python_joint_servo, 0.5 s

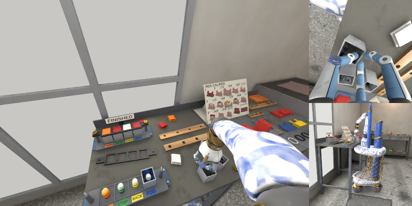R joints 18 -13 -7 135 -2 58 -37, 286 -114 924, 0 -1 -100, 98 22 0, 17, tips 0 -15 147, 15 8 146, -15 9 146. Torso joints 421. Base. Head -4 34. Camera 28 145 1464, 83 -5 -56, -6 -100 0
arm.servo_j([0.317, -0.231, -0.125, 2.362, -0.040, 1.005, -0.637])
arm.gripper.move(0.017)
arm.move_thumb(0.000, -0.015, 0.147)
arm.move_index(0.015, 0.008, 0.146)
arm.move_middle(-0.015, 0.009, 0.146)
torso.move(0.421)
base.move(0.000, 0.000, 0.000)
head.move(-0.064, 0.596)

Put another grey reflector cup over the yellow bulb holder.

arm.servo_j([0.317, -0.226, -0.126, 2.369, -0.040, 0.993, -0.637])
arm.gripper.move(0.002)
arm.move_thumb(0.000, -0.010, 0.147)
arm.move_index(0.007, 0.004, 0.147)
arm.move_middle(-0.008, 0.005, 0.146)
